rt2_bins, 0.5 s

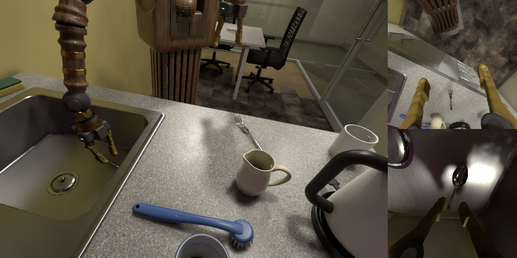R 437 -485 787, 28 17 -94, -50 86 0, 26. L 405 1 1119, 0 0 -100, 0 100 0, 100. Camera 952 -508 1309, -62 46 -64, 53 84 8

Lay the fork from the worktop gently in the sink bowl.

0 144 156 216 130 118 98 189 128 128 128 128 128 128 0
